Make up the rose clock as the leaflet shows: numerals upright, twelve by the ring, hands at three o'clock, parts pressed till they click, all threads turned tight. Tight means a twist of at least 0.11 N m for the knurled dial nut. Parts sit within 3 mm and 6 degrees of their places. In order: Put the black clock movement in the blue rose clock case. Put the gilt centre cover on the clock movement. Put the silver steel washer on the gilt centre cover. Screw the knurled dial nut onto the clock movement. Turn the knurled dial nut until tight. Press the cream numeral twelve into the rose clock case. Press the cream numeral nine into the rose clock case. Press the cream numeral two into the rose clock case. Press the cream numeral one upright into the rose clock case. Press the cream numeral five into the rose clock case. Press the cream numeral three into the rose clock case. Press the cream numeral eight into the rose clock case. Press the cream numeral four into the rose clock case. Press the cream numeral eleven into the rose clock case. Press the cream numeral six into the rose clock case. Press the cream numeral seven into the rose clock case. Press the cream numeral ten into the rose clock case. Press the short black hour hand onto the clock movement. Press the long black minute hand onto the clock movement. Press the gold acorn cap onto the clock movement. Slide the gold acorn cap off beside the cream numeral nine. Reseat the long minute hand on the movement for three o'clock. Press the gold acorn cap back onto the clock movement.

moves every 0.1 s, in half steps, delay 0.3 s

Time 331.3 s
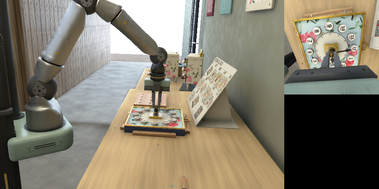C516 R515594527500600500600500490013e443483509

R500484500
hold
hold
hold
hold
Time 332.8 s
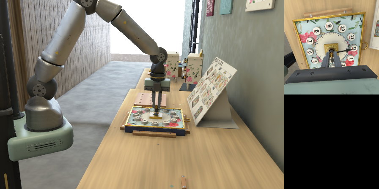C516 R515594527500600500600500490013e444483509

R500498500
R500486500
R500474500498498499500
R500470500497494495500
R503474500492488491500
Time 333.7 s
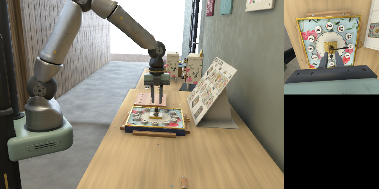C516 R516588527506600496600494498023e439481509

R507502495450448466500
R507500495447452470500
R510500495442456472500
R510498495437458472500
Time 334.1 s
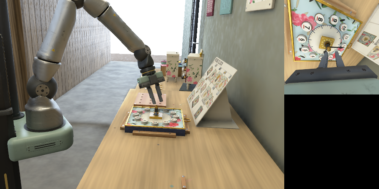C516 R517588526537590475589475539023e431478514

R510498498439464476500
R508498499446470480500
R506502500462480486500
R503508500480490493500
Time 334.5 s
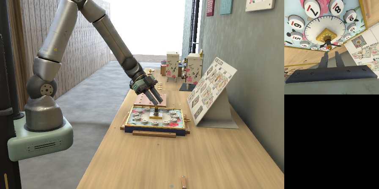C516 R518588525564564457565485574023e429479524

R503506500491498498500
R501502498496500499500
hold
hold
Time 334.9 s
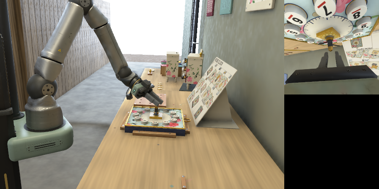C516 R520589524574547452555499584023e433484533

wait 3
R500510500
R498518499
R500522497
R500520497
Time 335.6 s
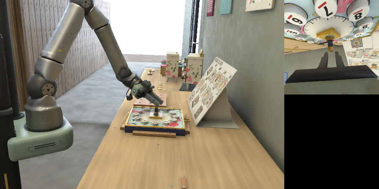C516 R520589524574546452555500584023e434484534

R500514500
hold
hold
R500500500500500500477
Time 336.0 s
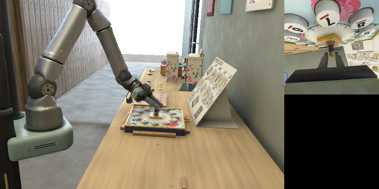C516 R520593524574547452555500584023e436486536

hold
hold
hold
hold
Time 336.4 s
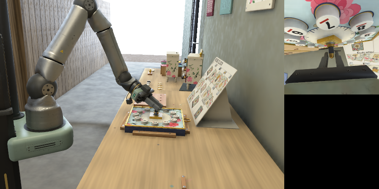C516 R520594524574546452555500584013e437487536

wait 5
R501500498503500505500
R500500500507500511500
R500498500508500509500
R500500500508500509500
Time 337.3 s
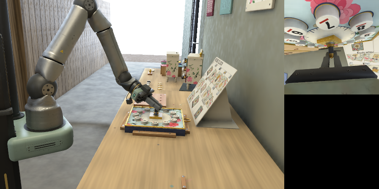C516 R520594524574547452555500584013e437487536

R500500500506500508500
R500500500505500510500
R500500500505500510500
R500502500506500508500
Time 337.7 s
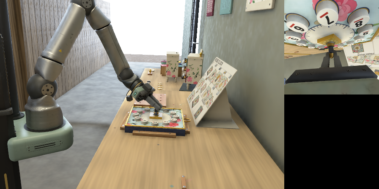C516 R520594524570555454555499584013e435485533

R500500500
hold
hold
hold
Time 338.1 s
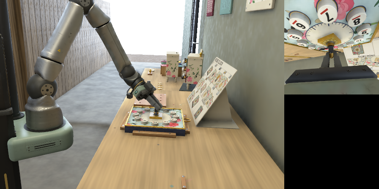C516 R520594524566561457555499584013e434483530

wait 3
R500496500495500493500
R500492500489500485500
R500490500487500481500
R500490500489500482500
R502486504493498489500
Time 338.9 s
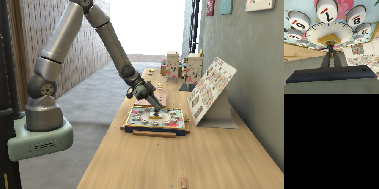C516 R520593524568559456555499584013e434483531

R504486511
R505494531498500499500
R509504555
R510512574
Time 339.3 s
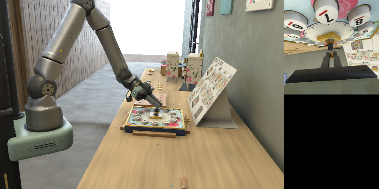C516 R520591525574547452554500584013e435485534

R513516580
R511526567
R506532545
R503532524
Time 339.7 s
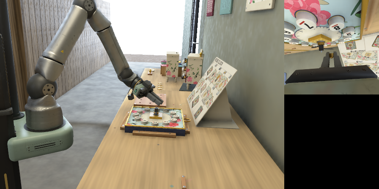C516 R521591535574546452554500584013e436488539

R501528508
R500516500
hold
hold
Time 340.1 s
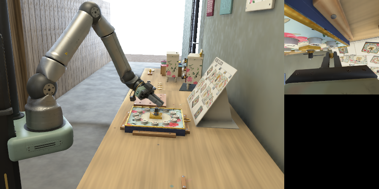C516 R523598546574546452554500584013e440494547

hold
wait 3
R500504500
R502508501
R502510501
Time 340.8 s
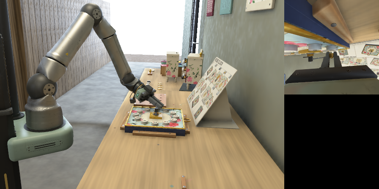C516 R523600546574547452554500584013e441495548

R501510498
hold
R500502500
hold
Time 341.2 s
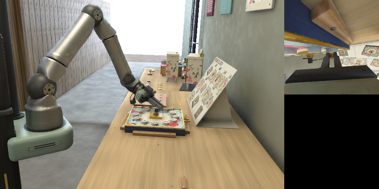C516 R523601546574546452554500584013e441496549

hold
hold
R500500500500500500511
hold
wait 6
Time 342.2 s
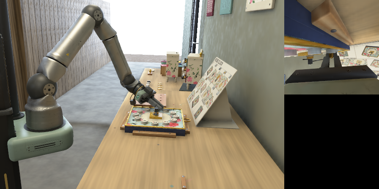C516 R523602546574547452554500584013e442496549

R500492500
R500480500
R498472499503504503500
R498472496507508504500
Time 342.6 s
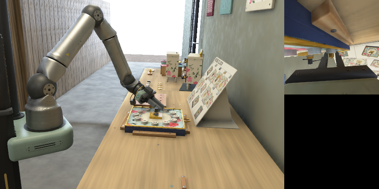C516 R523602546574547452554500584024e442496549

R496478489513518509500
R492484482521532513500
R488488477525544516500
R487490476524550518500
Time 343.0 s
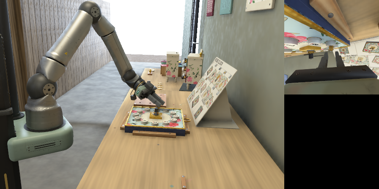C516 R523596545571550451558498581024e439493546

R487490473523556517500
R487488473518560516500
R487488473511562515500
R487490473504562514500
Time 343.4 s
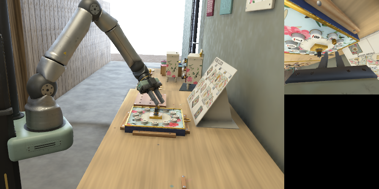C516 R520593540545567441582494556024e441490539

R485490471497562513500
R485490471492562512500
R487490473485562511500
R487488473479560509500
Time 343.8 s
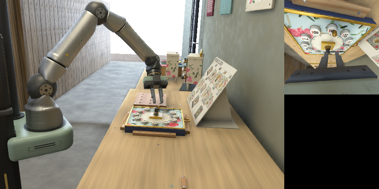C516 R517591534508574433599501512024e448493536

R487488473474556509500
R487488473468552510500
R488492477469544508500
R490496481474534506500
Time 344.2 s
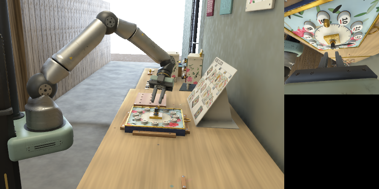C516 R514588528470565430594506466024e459503538

R493506486480522504500
R497520495489510504500
R497520497496504502500
R498512499
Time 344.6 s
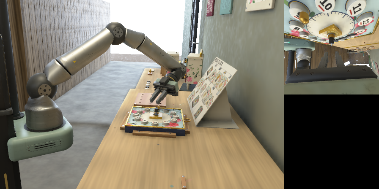C516 R512587523446548431579501439024e468514540

hold
hold
hold
hold
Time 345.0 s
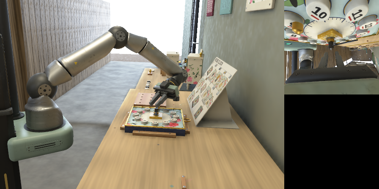C516 R511590523443545431577500436024e470518541

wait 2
R503510500
R503522500
R503528500
R503526500
R502516501
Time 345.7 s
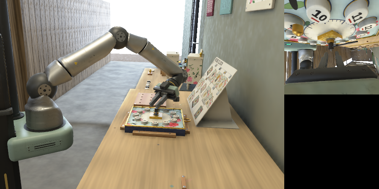C516 R512591523443545431577500436024e470519541

hold
hold
R500500500500500500477
hold
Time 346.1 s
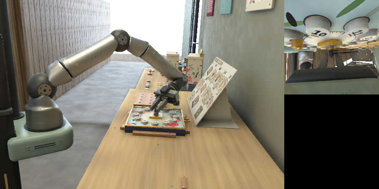C516 R512596523443545431577500436024e472522542

hold
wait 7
R500500500505500494500
R500500500512500489500
R500500500513500490500
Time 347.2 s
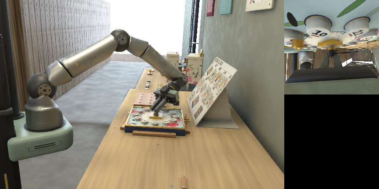C516 R512596523443545431577500436015e472522542

R500500500511500491500
R500498500511500491500
R500498500512500492500
R502502501511500493500
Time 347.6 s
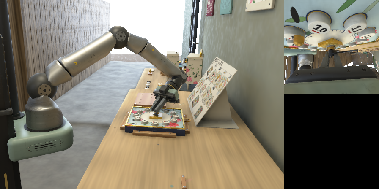C516 R512596523446552434577500436015e470518540

R500502500508500494500
hold
hold
hold
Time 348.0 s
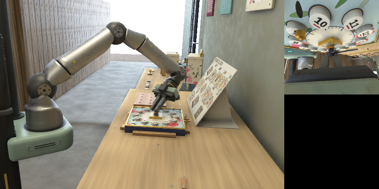C516 R512596523449561439577500436015e468513538

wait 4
R500496500497500503500
R500492500493500505500
R500492500491504508500
R500490500491508508500
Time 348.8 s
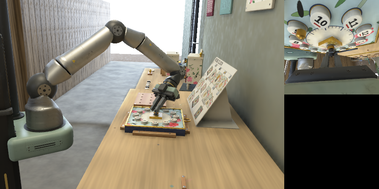C516 R512596523450562440577500436015e467512537

R499494502492512506500
R497498500495516503500
R499504502
R500508500
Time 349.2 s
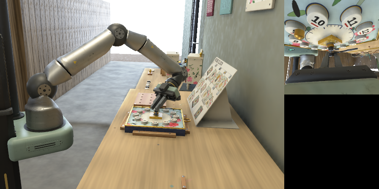C516 R512594523444556438574500433015e469515538

R500508500
R500508500
hold
R500502500500500500510
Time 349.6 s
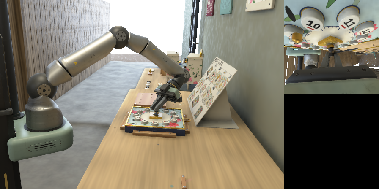C516 R512595524440554441570499429015e471518538

R500500500500500500509
hold
hold
R500498500
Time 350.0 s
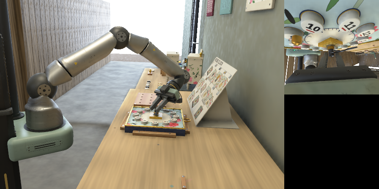C516 R512596523440554441570499429025e472518538

R500484500
R500470500502500501500
R500464500504498501503
R500464500510494503500
R502478501526482509500
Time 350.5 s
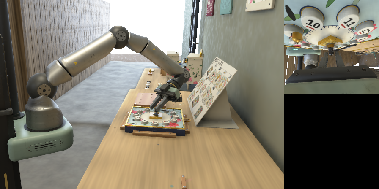C516 R512594524440554441570500429024e471518538

R503494503544470514500
R503500503555460516500
R503500503561452515500
R505502504561444512500
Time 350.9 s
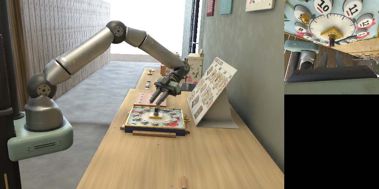C516 R512588524443560444577513437027e469512535

R503502505559440511500
R503500505558438510500
R505502504554436507500
R505502504551432502500
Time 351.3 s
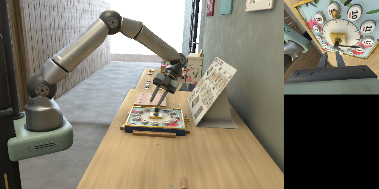C516 R513588525456578455589541483027e464502526

R503500505548430499503
R502500504545428496500
R505502504541428493500
R505502504536426489500
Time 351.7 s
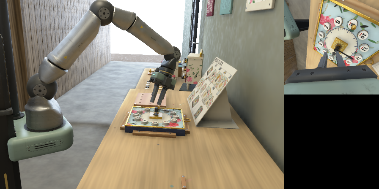C516 R514588526472591471581539544027e457493515

R503500505533426486500
R502500504527434487500
R503502503522446487500
R502510501513464490500
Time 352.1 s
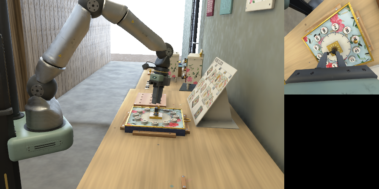C516 R514589527489599488544515589030e449486506

R500516500505482494500
hold
R500504500500498500500
R500500500
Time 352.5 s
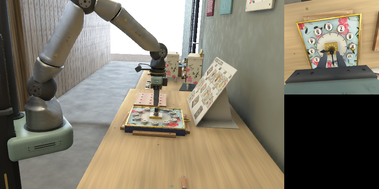C516 R515590527500600500511500599030e444483500

hold
hold
hold
hold
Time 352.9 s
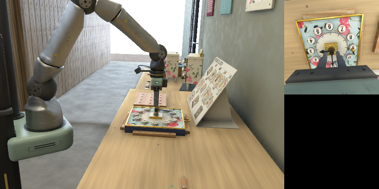C516 R515591527500600500509500600030e444483499

R500510500
R502518501500502500500
R503522500
R501520498500502500500
R500512500
hold
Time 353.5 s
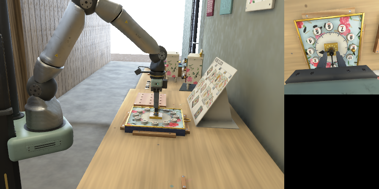C516 R515593527500600500510500600030e445484499

hold
R501500498500500500470
hold
hold
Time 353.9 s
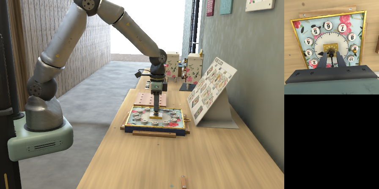C516 R515596527500600500511500599030e447485500

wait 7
R500506500
R500510500
R500514500
R498518499
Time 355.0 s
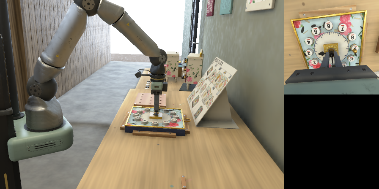C516 R515596527500600500511500599015e447485499

R498520499
R498518499
R500514500
R500510500
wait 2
R500504500
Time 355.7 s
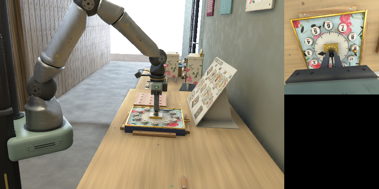C516 R515596527501600500511500599015e447485499

R500498500
hold
hold
hold
hold
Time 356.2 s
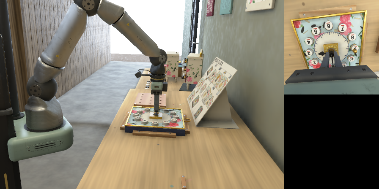C516 R515596527500600500511500599015e447485499

hold
R500498500
R500496500
hold
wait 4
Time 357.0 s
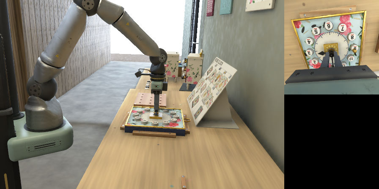C516 R515595527500600500511500599015e447484499

R500494500
R500492500
R500498500
R500506500
R500508500
R500508500500500500510
hold
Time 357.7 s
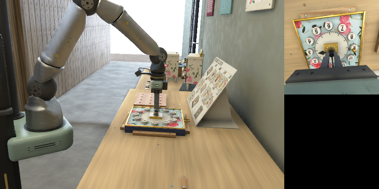C516 R515594527501600500511500599015e446484499

hold
hold
hold
R497492500
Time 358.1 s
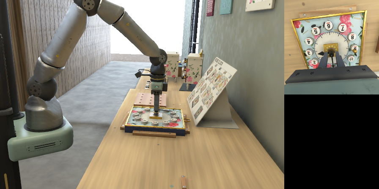C516 R515596527500600500511500599025e447485499

R497482500500500500483
hold
R500496500
hold
hold
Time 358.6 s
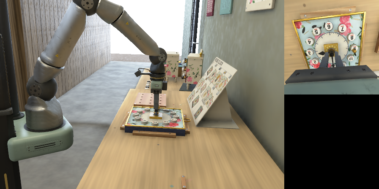C516 R515594527500600500511500599007e446484499

R500504500
R502508501
hold
R500502500
